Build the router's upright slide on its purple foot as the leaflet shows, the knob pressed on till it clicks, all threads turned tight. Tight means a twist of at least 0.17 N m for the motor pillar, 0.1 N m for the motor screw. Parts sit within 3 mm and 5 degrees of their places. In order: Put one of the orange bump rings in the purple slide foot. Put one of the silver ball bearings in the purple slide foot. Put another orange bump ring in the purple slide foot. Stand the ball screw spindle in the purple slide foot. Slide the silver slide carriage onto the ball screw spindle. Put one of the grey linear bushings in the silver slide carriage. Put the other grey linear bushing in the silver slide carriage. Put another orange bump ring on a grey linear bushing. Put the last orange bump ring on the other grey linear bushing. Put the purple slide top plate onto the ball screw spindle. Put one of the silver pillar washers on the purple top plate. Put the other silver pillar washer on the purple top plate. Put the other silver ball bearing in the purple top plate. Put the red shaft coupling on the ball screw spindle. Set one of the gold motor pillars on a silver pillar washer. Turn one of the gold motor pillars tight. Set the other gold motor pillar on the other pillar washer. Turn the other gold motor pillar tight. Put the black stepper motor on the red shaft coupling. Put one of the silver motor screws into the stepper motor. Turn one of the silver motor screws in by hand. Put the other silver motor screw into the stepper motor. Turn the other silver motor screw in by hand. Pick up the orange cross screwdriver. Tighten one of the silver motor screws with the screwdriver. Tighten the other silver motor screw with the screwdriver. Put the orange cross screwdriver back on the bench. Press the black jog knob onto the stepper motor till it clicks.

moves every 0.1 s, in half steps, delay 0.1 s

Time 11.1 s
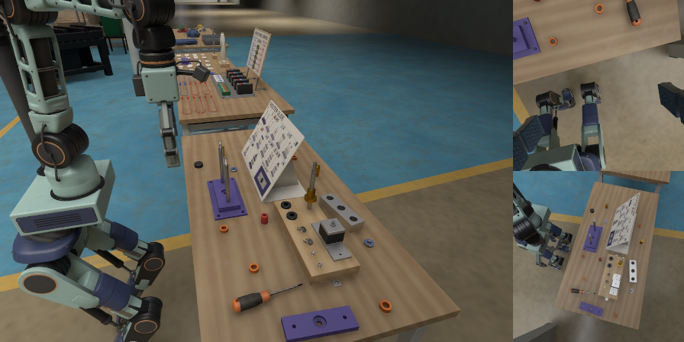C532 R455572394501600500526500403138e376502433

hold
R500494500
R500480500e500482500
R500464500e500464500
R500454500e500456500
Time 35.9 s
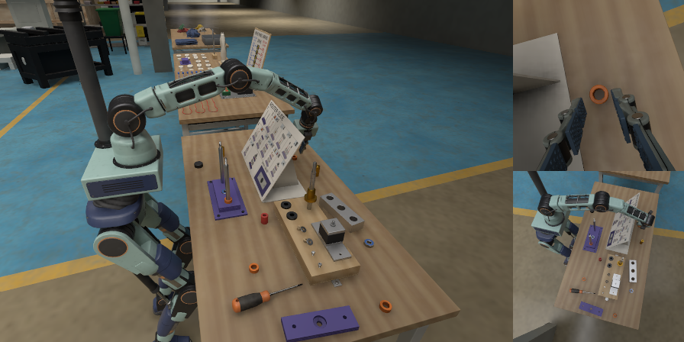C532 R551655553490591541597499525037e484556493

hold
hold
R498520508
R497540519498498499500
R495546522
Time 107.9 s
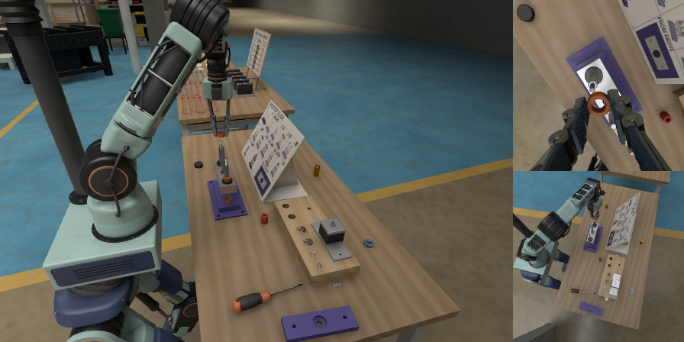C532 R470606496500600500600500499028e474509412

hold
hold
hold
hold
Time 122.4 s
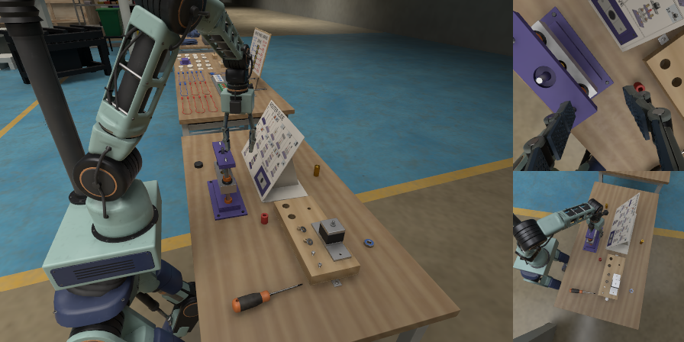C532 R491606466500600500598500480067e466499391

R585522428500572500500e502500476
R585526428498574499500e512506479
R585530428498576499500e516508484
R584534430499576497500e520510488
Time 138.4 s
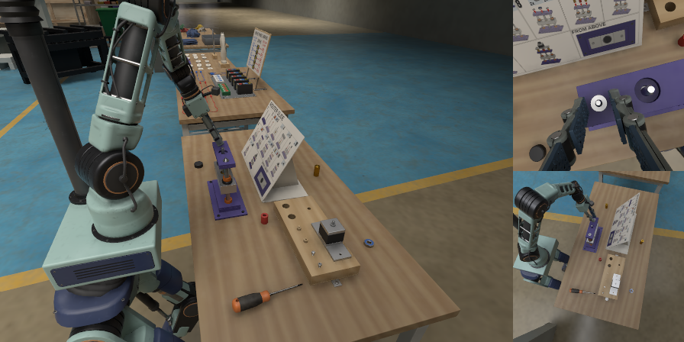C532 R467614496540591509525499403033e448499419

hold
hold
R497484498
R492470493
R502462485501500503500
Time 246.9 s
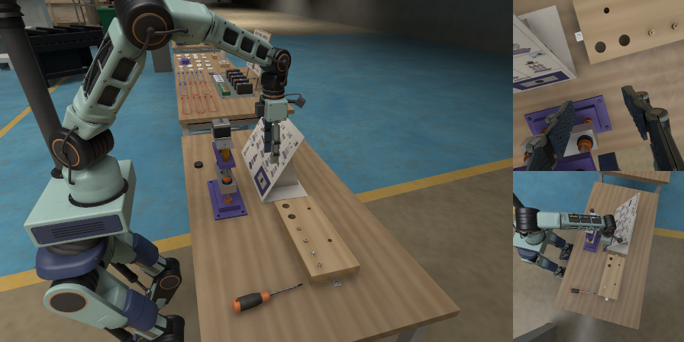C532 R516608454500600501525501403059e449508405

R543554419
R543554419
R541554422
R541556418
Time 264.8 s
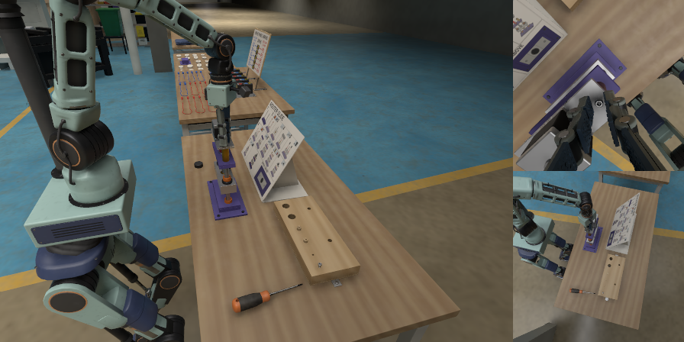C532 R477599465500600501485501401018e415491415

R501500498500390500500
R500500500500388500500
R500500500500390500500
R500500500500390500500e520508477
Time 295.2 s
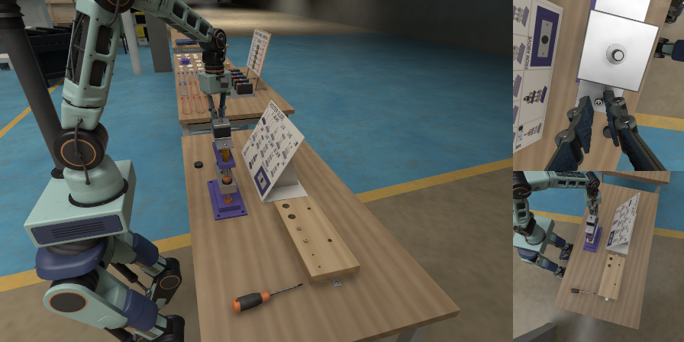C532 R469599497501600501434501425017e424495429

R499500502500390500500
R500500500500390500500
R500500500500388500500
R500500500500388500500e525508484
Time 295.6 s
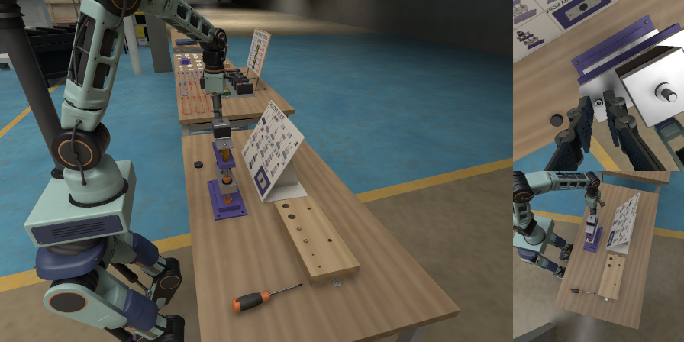C532 R469599497500600500510500401017e428496426

R501502498500388500500
R501502498500388500500
R500500500500390500500
R499500502500390500500e534516480
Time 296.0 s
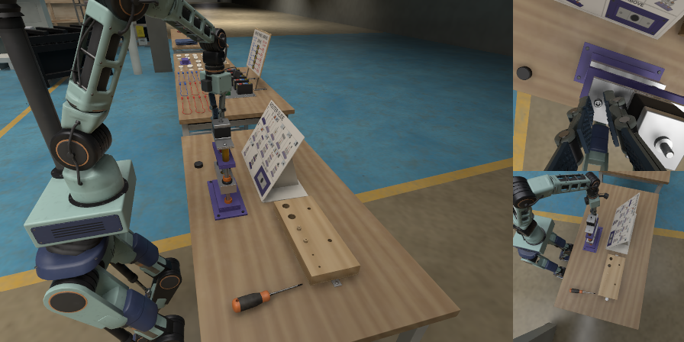C532 R469599496500600500581500441017e433498423

R500500500500390500500
R500500500499388502500
R500500500500390500500
R500500500500390500500e545530477
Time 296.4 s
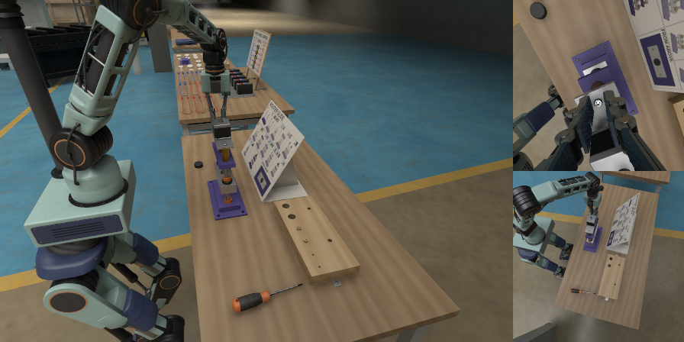C532 R469599496500600500598500519017e440501418

R500500500500390500500
R502500501500388500500
R500502500500390500500
R500502500500390500500e548542483
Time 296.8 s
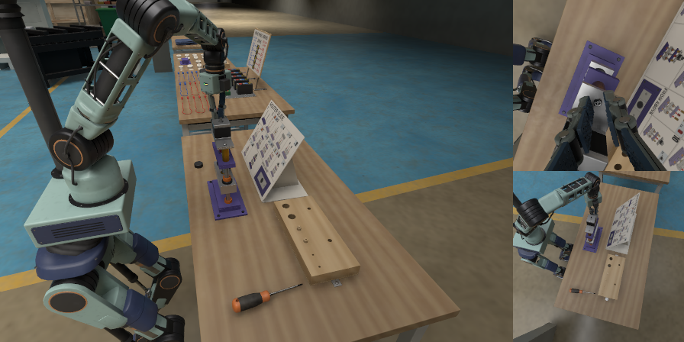C532 R469599496500600500551500586017e450508413

R500502500500390500500
R500500500500390500500
R498502499500388500500e543548492
R500502500500390500500
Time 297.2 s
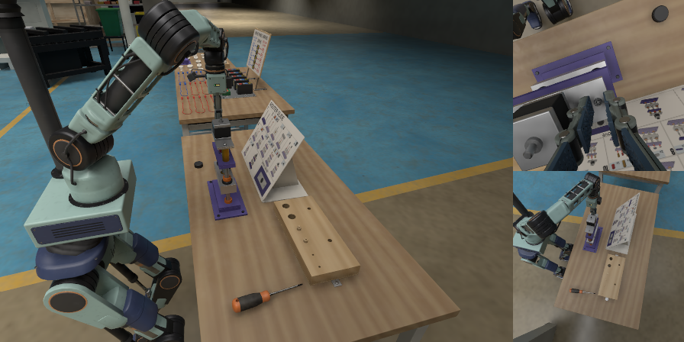C532 R469599496500600500472500596017e459517410

R500504500500396500483
R500502500500434500500
R500500500500484500500
R500500500498542499500e489484503
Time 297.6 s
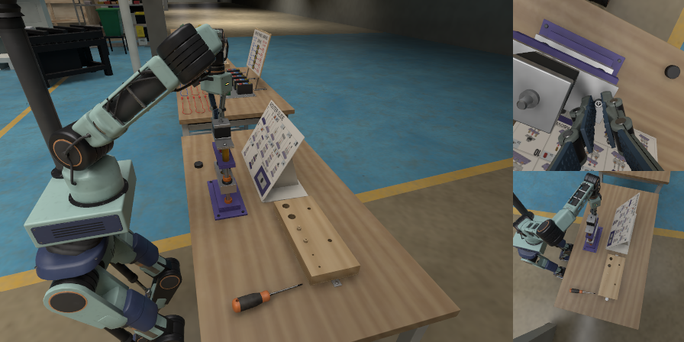C532 R469600496499600500419499558011e466525409

R500500500498588499500
R500500500500608500500
R500500500500610500500
R500500500500612500500e459456512
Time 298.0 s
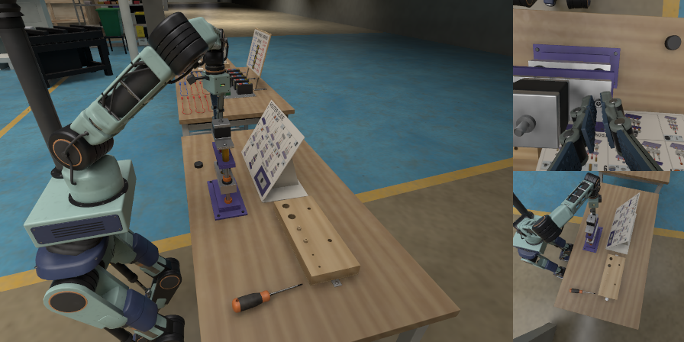C532 R469600496499600500455500590009e461519410

R500500500498612499500
R500500500498612499500
R500500500498610499500e455464519
R500500500500612500500
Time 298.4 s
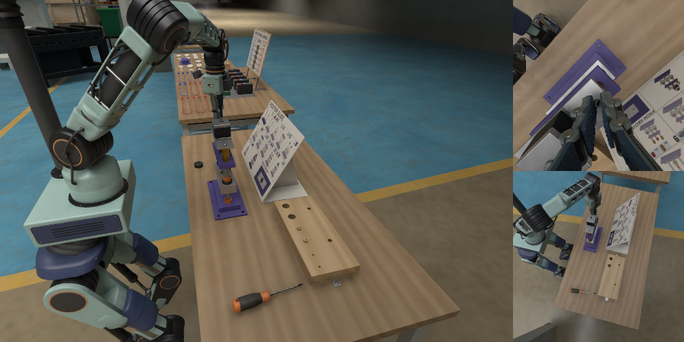C532 R469600496499600500536500593009e452510413

R500500500500612500500
R500500500498610499500
R500500500498612499500e460474523
R500500500498610499500
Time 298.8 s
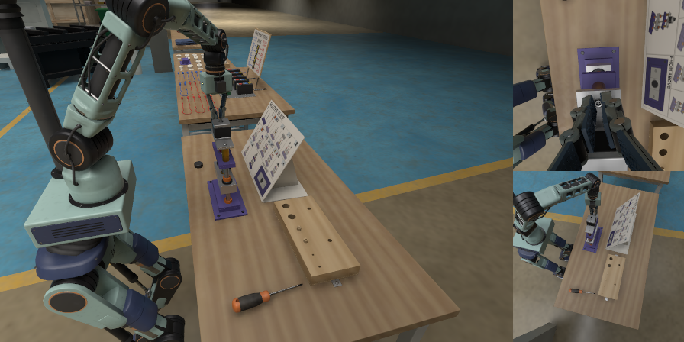C532 R469599496499600501594500535009e442503417

R500500500500612500500
R500500500500612500500
R500500500498612499500e471488518
R502500501498610499500
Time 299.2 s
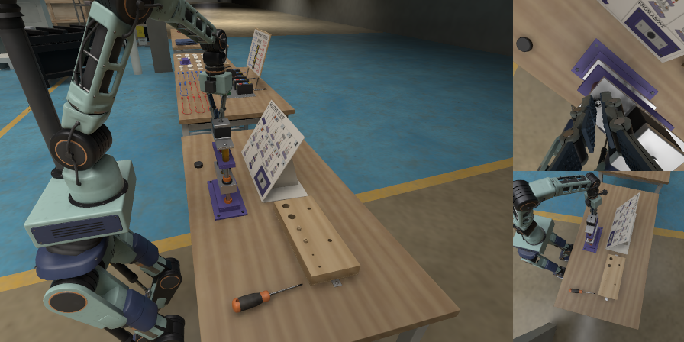C532 R469599496500600501589501454009e434498422

R502500501500612500500
R502500501500612500500
R500500500500612500500
R500500500499610497500e483494511
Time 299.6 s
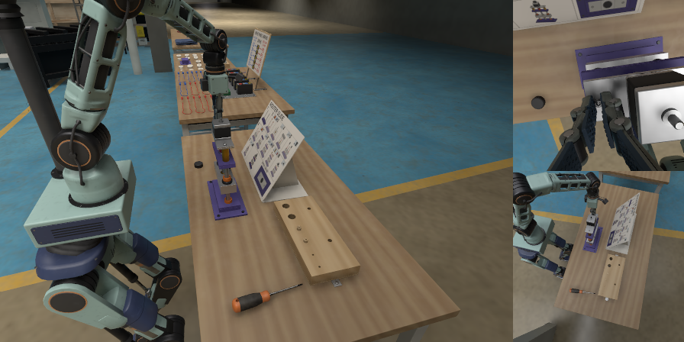C532 R469599496499600500526501403009e429496426

R500500500498610499500
R502500501500610500500
R502500501500610500500
R500498500501612498500
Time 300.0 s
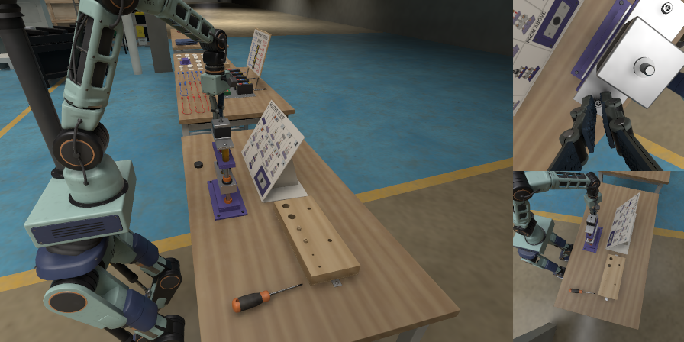C532 R469599497500600500447500415009e425495428

R500498500500604500500
R500498500500566500500
R500498500498524499500
hold
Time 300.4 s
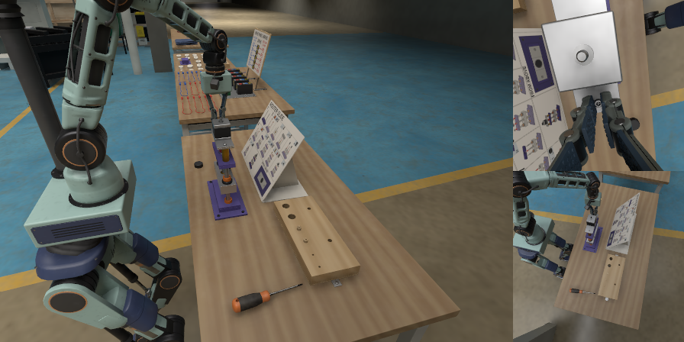C532 R469599497500600501405500469009e422495430

R500498500500500500500
R500498500500500500510
R500498500500498500508
R500498500500490500500
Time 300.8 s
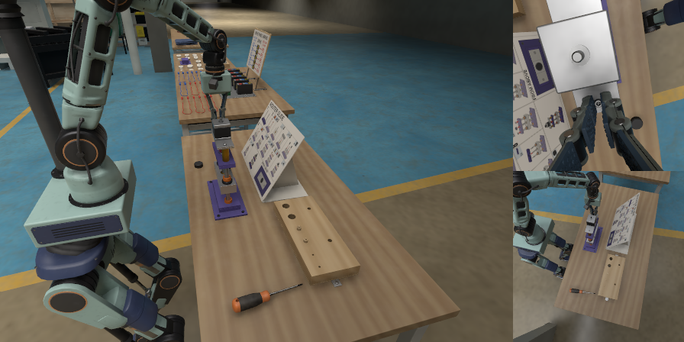C532 R469599497500600500404500471010e422495431

R500500500500452500500
R500500500500412500500e516502488
R501500498500392500500
R501500498500390500500
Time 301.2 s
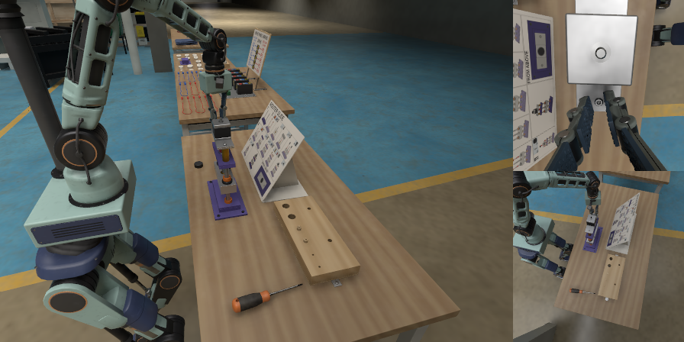C532 R469599497500600500420501440018e424495429

R499500502500390500500
R500500500500388500500
R501500498499390502500
R500500500499390502500e525508484
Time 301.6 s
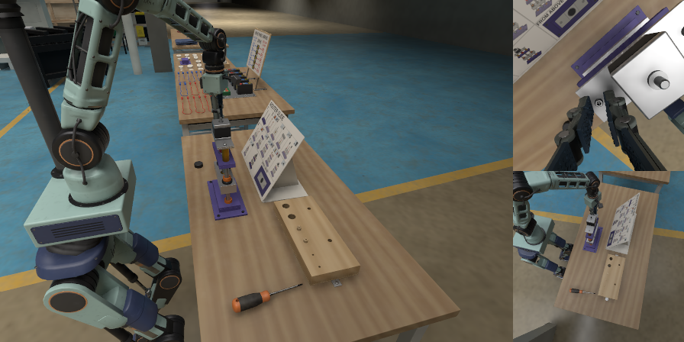C532 R469599497501600501480501402018e426495427

R501500503500388500500
R500500500500390500500
R498500499500388500500
R500500500500390500500e530514480
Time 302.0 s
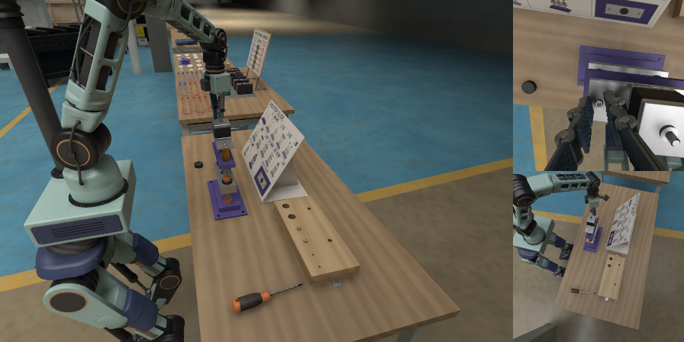C532 R469599497500600500567500426018e431497424

R501500498500390500500
R501500498500390500500
R500500500500390500500e539520478
R499500502500388500500
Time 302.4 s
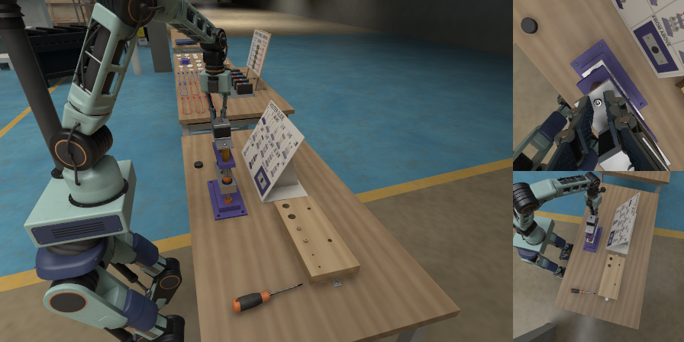C532 R469599496500600501600500499018e437500420

R502500501500388500500
R500502500500390500500e546532480
R500502500500390500500
R500500500500390500500
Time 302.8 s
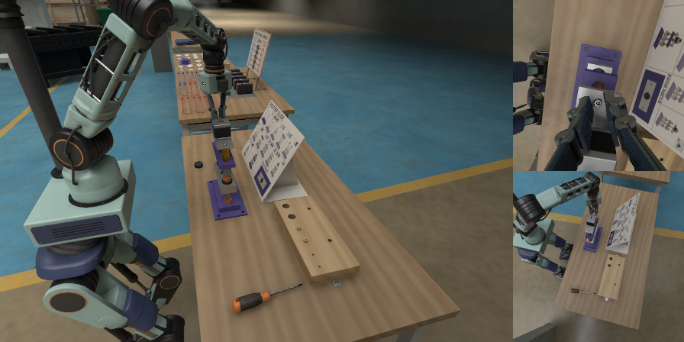C532 R469599496500600501568500573018e447506415

R500500500500388500500e548542483
R500500500498390499500
R500502500498390499500
R497502501500390500500e544548490
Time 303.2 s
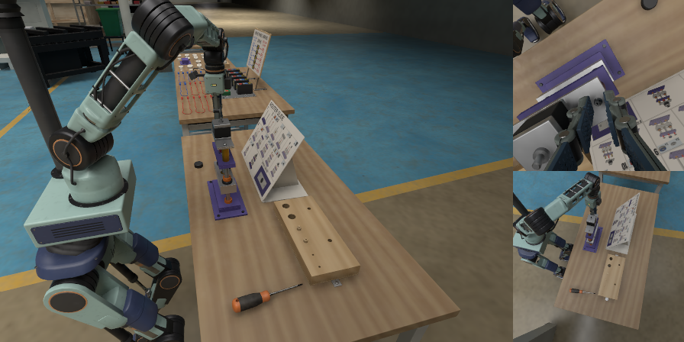C532 R469599496500600500492500600018e457514411

R500502500500390500500
R503502499500398500482
R500502500499434502500
R500502500499482502500
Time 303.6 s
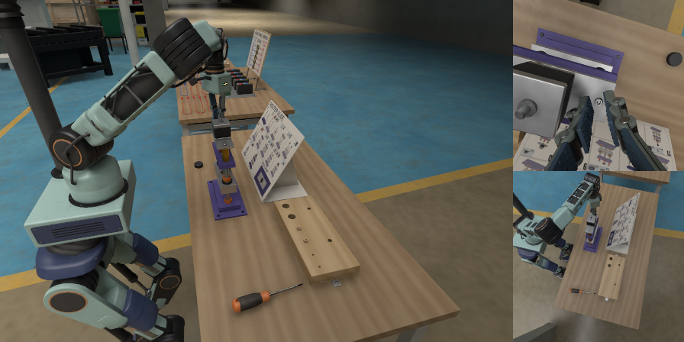C532 R469599496500600500423500564015e465524409

R500502500500542500500
R500502500501588498500e473466503
R500502500500608500500
R500500500500610500500
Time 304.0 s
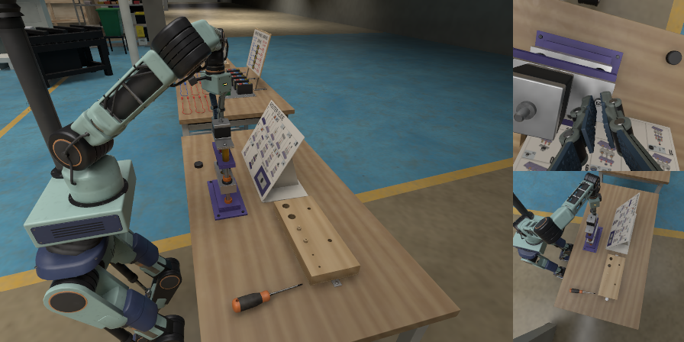C532 R469599496500600500439500579009e463521409

R500500500500612500500
R500500500498610499500
R500500500498612499500e458462518
R499500502498612499500
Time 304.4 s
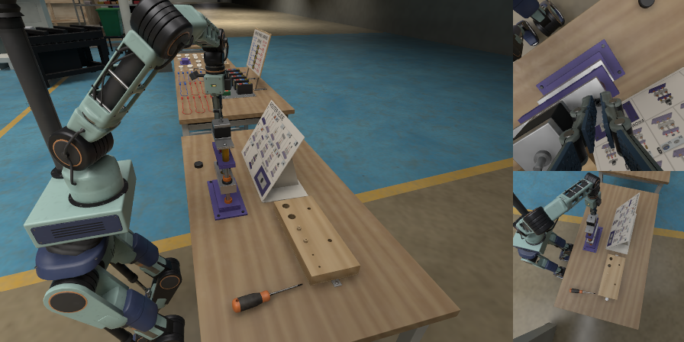C532 R469599496500600500517500599009e454511412

R499500502500610500500
R499500502500610500500
R499500502500612500500
R499500502500610500500e461476522
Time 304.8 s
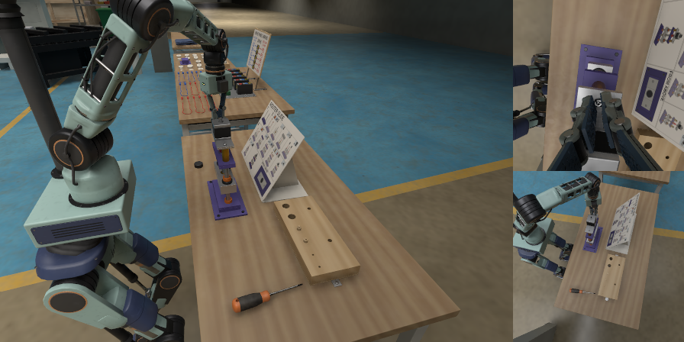C532 R469599496500600500584500554009e444504416

R499500502500612500500
R501500503500610500500
R501500503500610500500
R501500503500612500500e474488518
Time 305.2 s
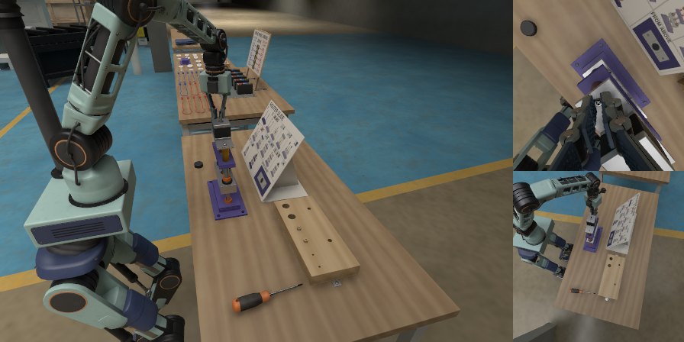C532 R469599496500600501597500474009e436499421

R502500501498610499500
R502500501500610500500
R502500501501612498500
R502500501501612498500
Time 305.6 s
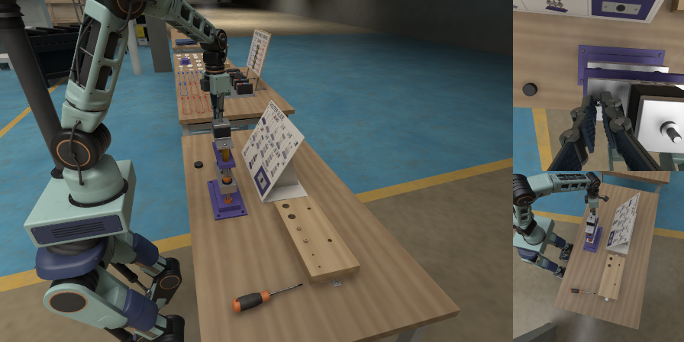C532 R469599496499600500546501411009e430497425

R502500501498612499500
R502500501500612500500e490498510
R502500501500610500500
R502500501500612500500
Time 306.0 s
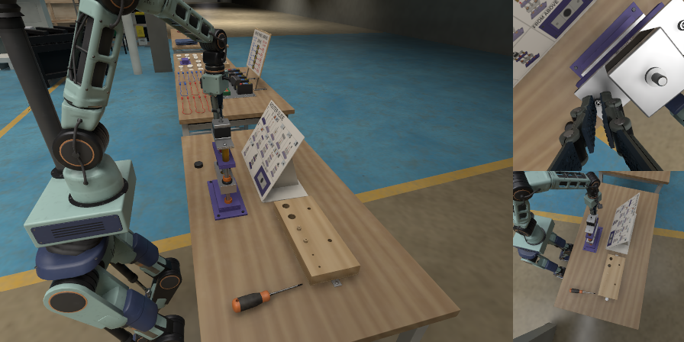C532 R469599497500600500465500406009e426495428

R502500501498610499500
R501500498499604497500
R501500498501566498500
hold
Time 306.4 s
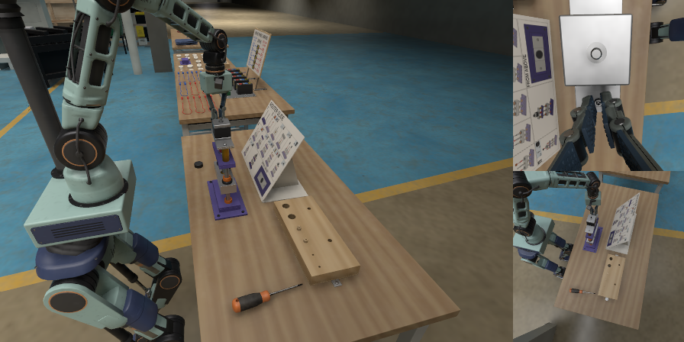C532 R469599497500600500408500461009e423495430

hold
hold
R500500500500498500510
R500500500500490500508
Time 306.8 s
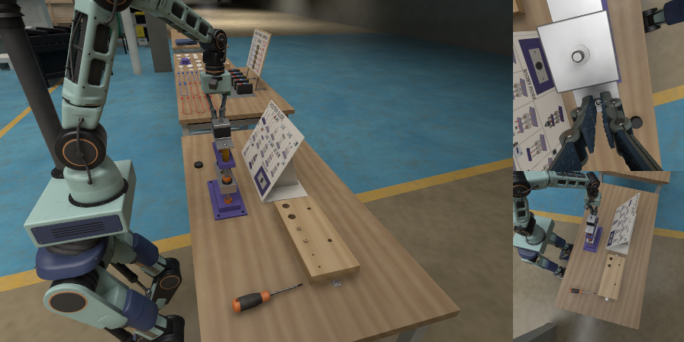C532 R469599497500600501404500470009e422494430

R500500500500454500500
R500500500498416499500
R501500498500396500500e517504489
R500500500500392500500
